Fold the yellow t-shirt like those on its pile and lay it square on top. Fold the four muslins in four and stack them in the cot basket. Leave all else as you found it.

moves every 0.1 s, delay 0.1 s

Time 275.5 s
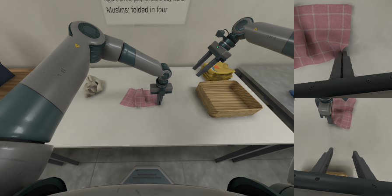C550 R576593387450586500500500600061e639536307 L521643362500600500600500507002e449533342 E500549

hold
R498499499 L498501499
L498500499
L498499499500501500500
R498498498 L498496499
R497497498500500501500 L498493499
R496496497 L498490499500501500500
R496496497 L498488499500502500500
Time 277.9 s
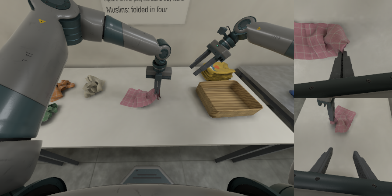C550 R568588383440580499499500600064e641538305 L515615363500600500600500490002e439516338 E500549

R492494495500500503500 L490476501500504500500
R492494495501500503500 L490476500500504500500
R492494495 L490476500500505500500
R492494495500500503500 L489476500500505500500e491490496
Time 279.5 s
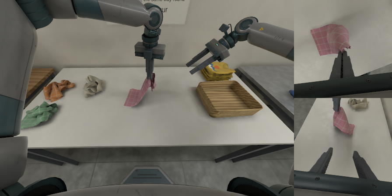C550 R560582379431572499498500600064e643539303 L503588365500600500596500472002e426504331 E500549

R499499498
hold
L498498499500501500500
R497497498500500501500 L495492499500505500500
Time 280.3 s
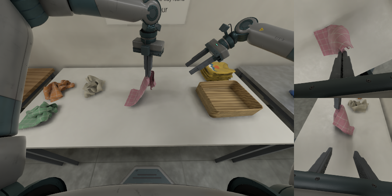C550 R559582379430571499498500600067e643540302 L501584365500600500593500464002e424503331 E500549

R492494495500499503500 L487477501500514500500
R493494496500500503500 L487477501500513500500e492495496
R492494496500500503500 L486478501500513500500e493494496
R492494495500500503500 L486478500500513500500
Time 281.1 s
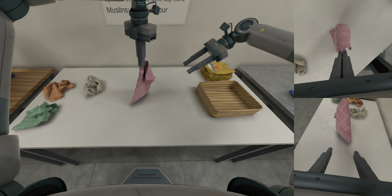C550 R554579376425566498498500600067e644541302 L493568366500600500576500435002e417499327 E500549

R492495496 L486478500500513501500
R492494496500500503500 L487478500500513500500
R492494496500500503500 L487477500500514500500
R493494495500500503500 L488477500501516500500e494496495
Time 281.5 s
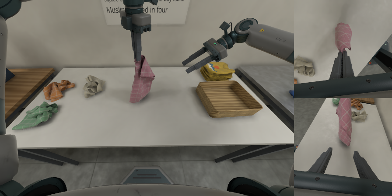C550 R551577375423564498497500600067e644541302 L488560367500600500565500424002e414498326 E500549

R493495495500500503503 L489478500502519499500e494496495
R494495495 L490479499503521499500
R493495496500500502500 L490481499503522499500
R493495497500500502500 L490483500503521499500
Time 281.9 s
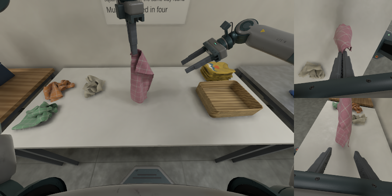C550 R550575374421561498497500600070e644542301 L485553367501600502546501411002e411496324 E500549

R493496497500499502500 L491484500503520498500
R495496497500499502500 L492485500502518498500
R495496497 L493486499502517498500
R496496497500500502500 L494488499502515499500
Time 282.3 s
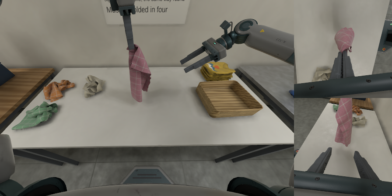C550 R548574373419559497497500600070e644542301 L482547368504600505524504403002e407497323 E500549

R496497497 L495489499502514499500
R497497497 L495490499502512499500e497499499
R497498497501500501500 L495491499502510499500
R497498498 L496492499502508499500
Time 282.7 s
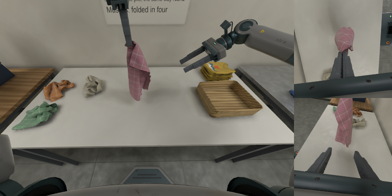C550 R547574373419558497497500600070e645543301 L481544368506600506508506400002e405497322 E500549

R497498498 L497494498501506500500
L498496498501504500500
L498497499500503500500
hold
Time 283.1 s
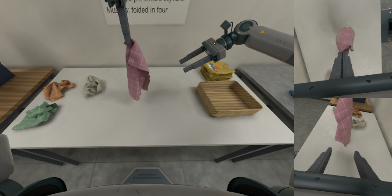C550 R546573372418557498497499600070e645543301 L480542368507600507501507400002e404497321 E500549

hold
hold
hold
hold
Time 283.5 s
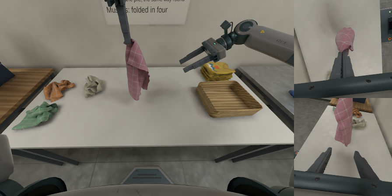C550 R546573372418557498497499600070e645543301 L480542368507600507500507400002e404497321 E500549

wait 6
R498498498 L499499498500498500500
R496498498 L499499498500496500500
R495497498500501501500 L499499498500495500500
R494496499 L499499499500493499500
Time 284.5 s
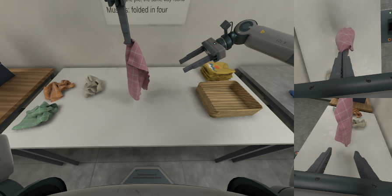C550 R546573372418557498497499600070e645543301 L480542368507600507503507400002e404497321 E500549

R494496499 L499500499500491499500
R492495499500501501500 L498499499500488499500
R490494498 L498499499500486500500
R489493498500502501500 L498499498500484500500
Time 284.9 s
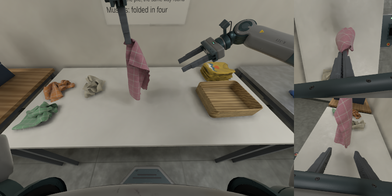C550 R544572372417556499498499600070e645543301 L480542368507600507514506401002e404496321 E500549

R488493498500502501497e497495503 L499499498499482500500e504494497
R488493499500502502500 L499499498499481499500
R487492499 L498499499499480499500
R487491499500502502500 L498499499500479499500
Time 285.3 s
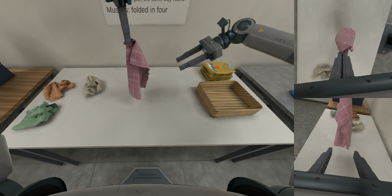C550 R541570372417555500500500600067e644541301 L480542368505600508532506405002e405494320 E500549

R486491498 L498499499500479499500
R486492498500502502500 L499499498499479499500
R486492498501502502497 L499499498499479499500
R486492498501502502497 L498499499499479499500e505493498
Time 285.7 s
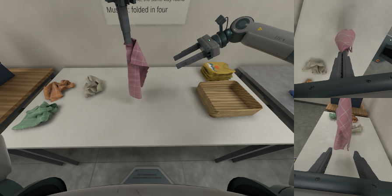C550 R536567372415553502502500600067e643540302 L480542368504600508557504418002e405492319 E500549

R487492499 L498499499500479500500
R487492499500502501500 L498499499500480500500
R487492498500502501500 L498499498499480499500
R487492498500502502500 L499499499499479499500
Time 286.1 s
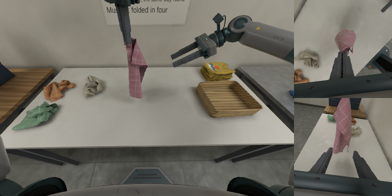C550 R532565372415552504504499600064e643540303 L480542368502600508576504435002e406490317 E500549

R486492499500502502500 L499499499499479499500
R486492499500502502500 L499499499500479499500
R486492498 L498499499500479499500e505494497
R487492498501502501500 L498499498500479499500
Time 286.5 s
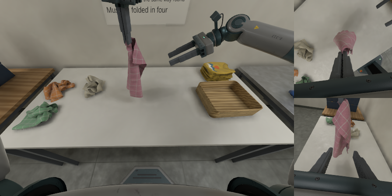C550 R527563372414550506507500600064e642539304 L480542368501600508589502455002e407488317 E500549

R487492498501502502500 L498499498499480499500
R489493499 L499499498499482499500
R490495499500501501497 L499499499499484500500
R492496499500501501500 L499499499500486500500
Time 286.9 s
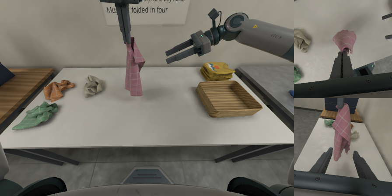C550 R523561372413548508509499600063e641538305 L479542368501600507597501477002e409486315 E500549

R493496498 L498499499500487500500
R493495498500501501500 L498499499500486499500e504496498
R493495498 L499499498499486499500
L499499499500489499500
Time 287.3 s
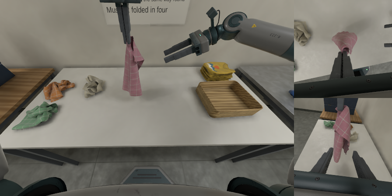C550 R521559372412548509510499600061e640538306 L479542368500600507600501494002e410484315 E500549

R497498499
L499499499500498500500
hold
hold
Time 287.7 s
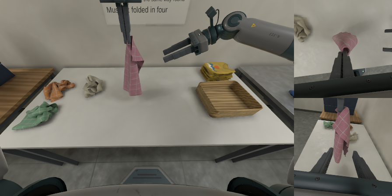C550 R520559372412547509510499600061e640537306 L479542368500600506600500501002e410483314 E500549

hold
hold
hold
R497498499500501500500 L499499498500494500500
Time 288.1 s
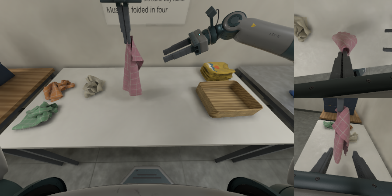C550 R520559372412547509510499600061e640537306 L479542368499600506600500501002e411483314 E500549

R495497499 L499499498500489500500
R493495498500501501500 L499499499500485499500
R493495498 L498499499500484499500
R492495498501501501500e497495502 L498499499499483499500
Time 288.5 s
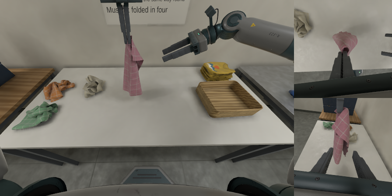C550 R519558372412547510511500599061e639537306 L479542368499600506599500513002e411483314 E500549

R492496499 L498499499499483499500
R492495498500501501500 L499499499499483499500e506496499
R493496499500501501497 L499499499500483499500
R493495498 L499499499500483500500
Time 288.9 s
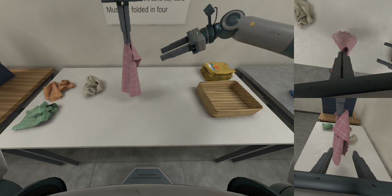C550 R517557371412546511512499599059e639535307 L479542368499600504594500533002e412482313 E500549

R493496498500501500500 L499500498500484500500
R493495499500501501500 L499499498499484499500
R493495499 L499499498499484499500
R493496499500501501500 L498499499499483499500
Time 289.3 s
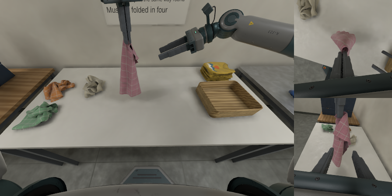C550 R515556371412545512513500599058e638534307 L479542368499600503586499551002e413480312 E500549

R493496498 L498499499500483500500
R493496498500501501500 L499499499500484499500e506496498
R493496498 L499499498500484499500
R493496498501501501500 L499499498500485499500
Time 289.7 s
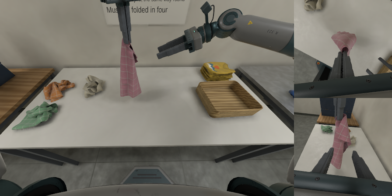C550 R513555371411544513514500599058e637533308 L479542368499600502574499567002e414479311 E500549

R493496499 L499499499500485499500
R493496499500501500500 L499499499499486500500
R494496499500501500500 L498499499499486500500
R494496499 L499499499499487500500
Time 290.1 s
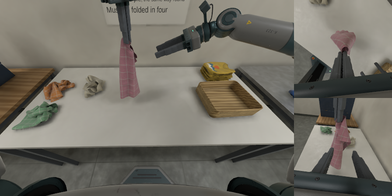C550 R511554371411544513515499599058e637533309 L479542368499600502563499578002e415477310 E500549

R494496499500501501500 L499499499500487499500
R493496498500501501500 L499499498500485499500
R493496498500501501500 L498499498500483499500
R493495498 L498499498500483499500
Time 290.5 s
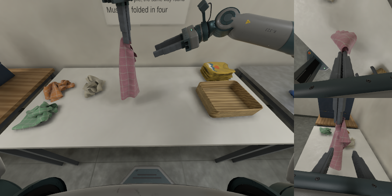C550 R509553371411543514516500599058e636532309 L479542368499600501547500588002e416476309 E500549

R494495499500501501500 L499499499500485500500
R495496499 L499499499499488500500e502504505
R496498499 L499500499499490500500
R496498499500501500500 L499500499500493499500e497509508
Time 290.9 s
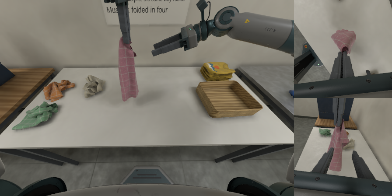C550 R507551371411542515517500599058e635531310 L479542368500600500532500595002e417476309 E500549

L499499499500495499500
L499499498
R498498498501500500500 L499499498500499500500
R499499498
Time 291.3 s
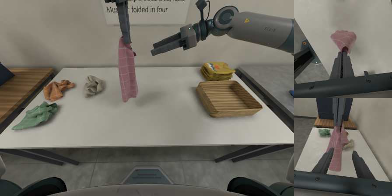C550 R507551371411542516518500598058e635530310 L479542368500600500526500597002e416477310 E500549

hold
L499499499
hold
hold
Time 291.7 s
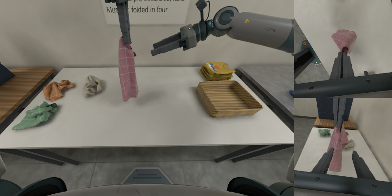C550 R506551371411542516518499598058e635530310 L479542368500600500526500596002e416477310 E500549

hold
hold
hold
hold
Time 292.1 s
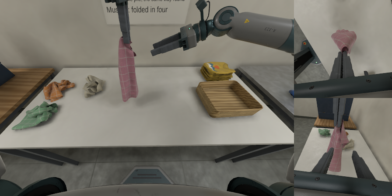C550 R506551371411542516518499598058e635530310 L479542368500600500526500596002e416477310 E500549

hold
hold
R498499499500501500493
R494500498501504501500
